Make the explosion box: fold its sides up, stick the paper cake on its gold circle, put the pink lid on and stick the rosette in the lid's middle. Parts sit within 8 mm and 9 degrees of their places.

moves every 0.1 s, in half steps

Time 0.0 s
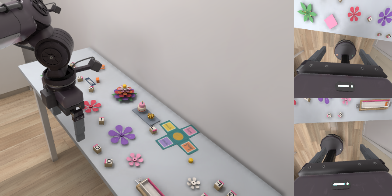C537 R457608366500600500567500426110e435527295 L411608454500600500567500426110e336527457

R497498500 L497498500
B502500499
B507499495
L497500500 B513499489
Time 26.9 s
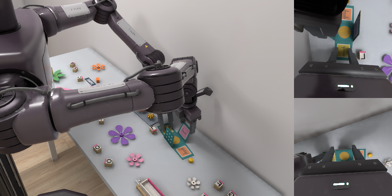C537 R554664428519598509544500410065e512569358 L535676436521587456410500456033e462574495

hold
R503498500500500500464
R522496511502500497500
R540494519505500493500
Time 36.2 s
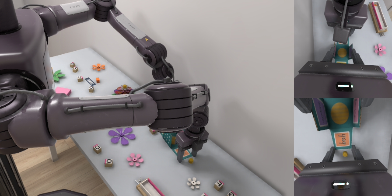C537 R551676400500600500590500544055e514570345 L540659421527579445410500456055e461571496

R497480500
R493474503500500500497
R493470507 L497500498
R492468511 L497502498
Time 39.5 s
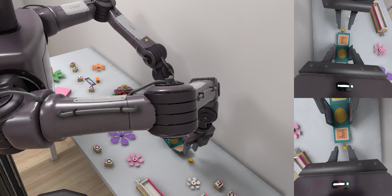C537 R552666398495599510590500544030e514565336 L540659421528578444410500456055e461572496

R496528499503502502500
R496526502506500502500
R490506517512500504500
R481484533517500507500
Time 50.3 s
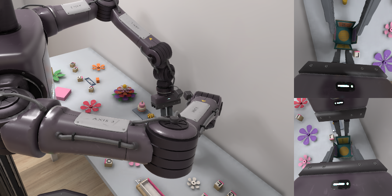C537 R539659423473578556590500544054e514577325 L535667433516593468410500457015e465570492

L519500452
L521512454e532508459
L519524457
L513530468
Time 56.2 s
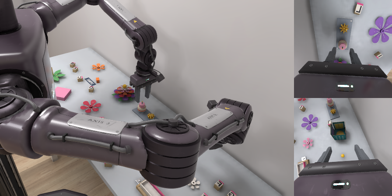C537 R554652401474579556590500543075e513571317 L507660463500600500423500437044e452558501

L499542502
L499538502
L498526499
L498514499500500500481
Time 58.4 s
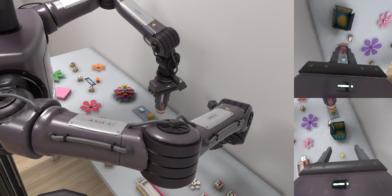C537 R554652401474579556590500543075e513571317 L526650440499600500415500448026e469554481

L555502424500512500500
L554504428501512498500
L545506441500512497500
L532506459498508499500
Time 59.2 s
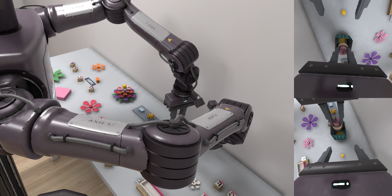C537 R554652401474579556590500543075e513571317 L540652422500600500409500458026e479558459

hold
L497502500
L496520502
L497542505e507522490
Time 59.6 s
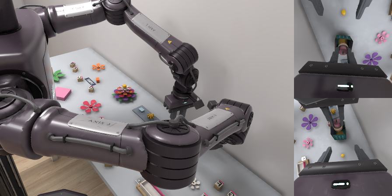C537 R554652401474579556590500543075e513571317 L540653421500600500409500458026e479559459

L495556507
L497558505
L496552502
L496542499
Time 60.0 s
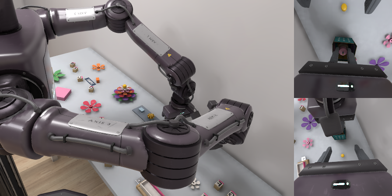C537 R554652401474579556590500543075e513571317 L540667422500600500409500458026e480566458

L497532500
L496522502
L496514502
L497510500
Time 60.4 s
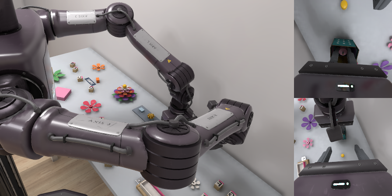C537 R554652401474579556590500543075e513571317 L540672422500600500409500458026e481570458

L497506500
hold
L496504502
hold
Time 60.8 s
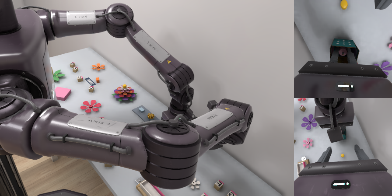C537 R554652401474579556590500543075e513571317 L540672422500600500409500458026e481570457

hold
hold
L499502502
L499504502
hold
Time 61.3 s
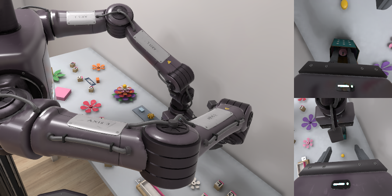C537 R554652401474579556590500543075e513571317 L540672422500600500409500458026e481570457

hold
hold
L496502502500500500504
L496500502
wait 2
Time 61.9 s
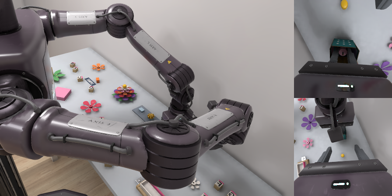C537 R554652401474579556590500543075e513571317 L540672422500600500409500458029e481570457

hold
hold
hold
L497478500
L497456500
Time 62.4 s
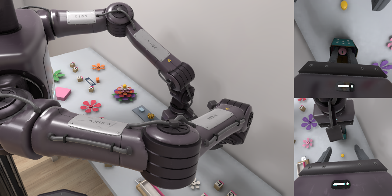C537 R554652401474579556590500543075e513571317 L540671422500600500409500458030e481569458

L496436502
L494430501
L496438502e495462494
L497458500e497474490
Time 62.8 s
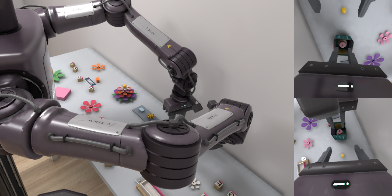C537 R554652401474579556590500543075e513571317 L540656422500600500409500457030e479561459

L497478500
hold
L496498502
hold
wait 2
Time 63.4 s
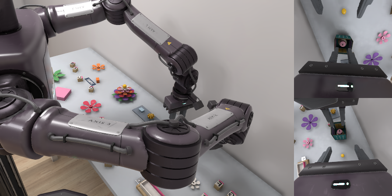C537 R554652401474579556590500543075e513571317 L540655422500600500409500458030e479559459

hold
L495500504
hold
hold
hold
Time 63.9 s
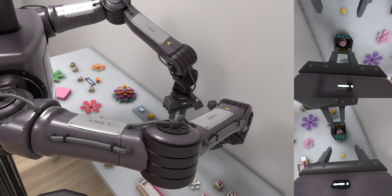C537 R554652401474579556590500543075e513571317 L540655422500600500409500458030e479559460

B498503503
B494511514
B487521529
B480532543
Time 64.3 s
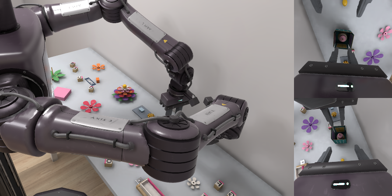C537 R552652406472578556589500545075e511571325 L537655427499600501411500455030e472559466

B473541554
B469548563
L493496500 B466551568
B466551570
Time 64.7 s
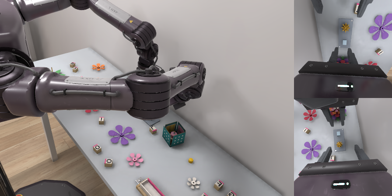C537 R527652447463579549580500560075e502571360 L509655464500600500420500440030e436559492

B467549567
B469545562
B474539554
B480531543
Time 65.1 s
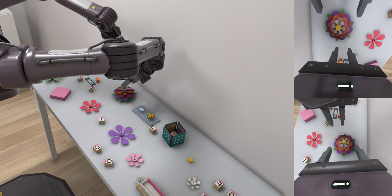C537 R492652484454579541567500575075e486571393 L471654498500600500433500426030e397559510

B487522529
B494510514
hold
hold
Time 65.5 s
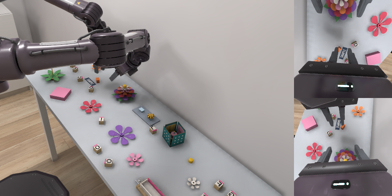C537 R478652497451579537561500579075e480571402 L455654509500600500439500421030e385559513

hold
hold
hold
hold
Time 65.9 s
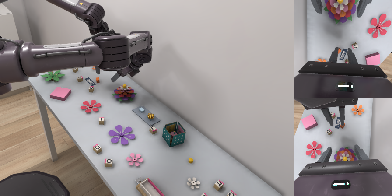C537 R479652496451579538561500579075e480571402 L456655508500600500439500421030e385559514

hold
hold
hold
R469500495499496492510 L483498517500500500530
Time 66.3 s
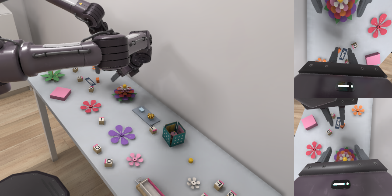C537 R479652496451579538561500579075e480571402 L456655508500600500439500421030e385559514

R437500492496492482500 L466496534
R414498490492488477500 L454494551
R403500487490484473500 L448494559
R400504485488484472500 L446494562
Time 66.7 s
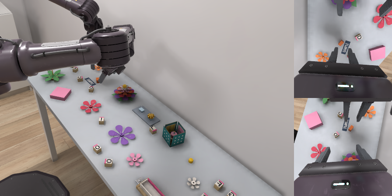C537 R463652494462587530553495584085e480568400 L448654518500600500439500421040e377557521

R401504483488484472500e486472540 L448496559
R401502483488482472500e482472553 L459498547
R400500482487482473500e473470565 L470498535
R401500483486482475500 L483496517
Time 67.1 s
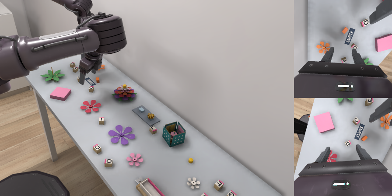C537 R444653491476595519542493590085e476561410 L440653528500600500439500421060e369556527

R403502485486482475500
R403502485485482477500
R404508483484482478500
R419532486488484482500
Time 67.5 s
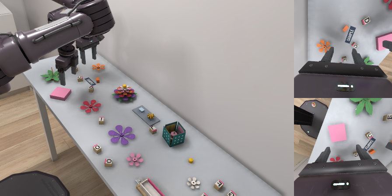C537 R422654488492600506529497596085e465557430 L438653529500600500439500421060e368556527

R437558489492490487500
R463562493495496494500
R483550496498498499500e483526524
R495528497
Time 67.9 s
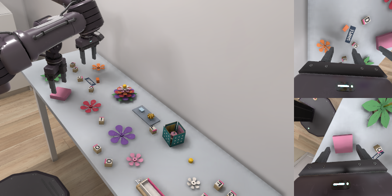C537 R410667486501600500522500598085e457563440 L438653530500600500439500421060e368556527

hold
hold
hold
hold
hold
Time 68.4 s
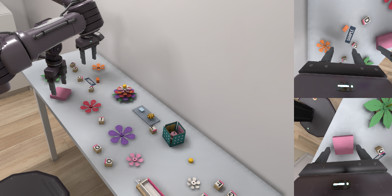C537 R410668486500600500522500598085e457564441 L438653530500600500439500421060e368556527

R501500498 L501498498
R502500497
hold
R500498497
L500498497
hold
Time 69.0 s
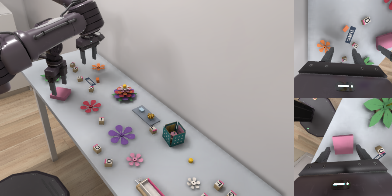C537 R411668486500600500522500598085e457564440 L439653530500600500439500421060e368556527

R500508500
R502524501
R503532500
R501526498
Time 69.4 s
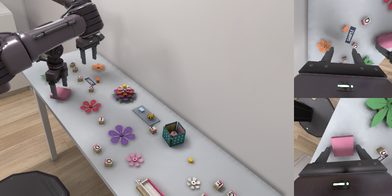C537 R411672487500600500522500598085e456566441 L439653530500600500439500421060e369556527

R500520497
R498514499
R498508499502500501485
R500504497
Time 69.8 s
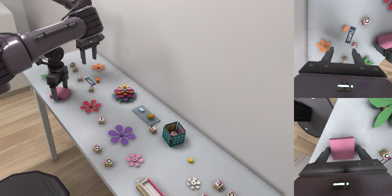C537 R411676487500600500522500598085e456569442 L439653530500600500439500421060e369556527

R501500496500500500500
hold
hold
hold
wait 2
